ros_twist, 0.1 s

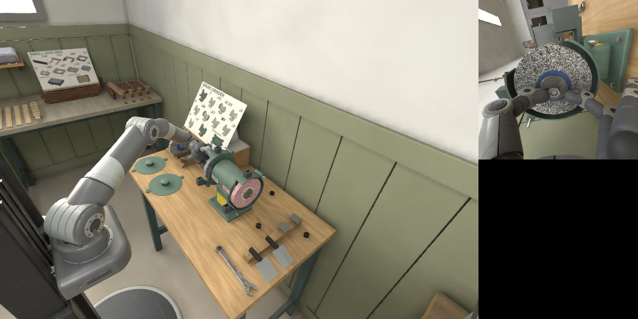R 643 145 164, 7 -100 -5, 23 7 -97, 25, tips 0 -27 159, 30 123 159, 0 21 160, -30 124 157. Base. Camera 125 -645 882, 52 62 -58, 79 -61 5

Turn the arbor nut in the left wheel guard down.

twist: {linear: {x: -0.041, y: -0.003, z: 0.079}, angular: {x: 0.00, y: 0.00, z: 0.00}}
gripper: {position: 0.021}
thumb: {thumb_x: 0.000, thumb_y: 0.000, thumb_z: 0.000}
index: {index_x: 0.000, index_y: 0.000, index_z: 0.000}
middle: {middle_x: 0.000, middle_y: 0.000, middle_z: 0.000}
ring: {ring_x: 0.000, ring_y: 0.000, ring_z: 0.000}
cmd_vel: {linear: {x: 0.000, y: 0.000}, angular: {z: 0.00}}
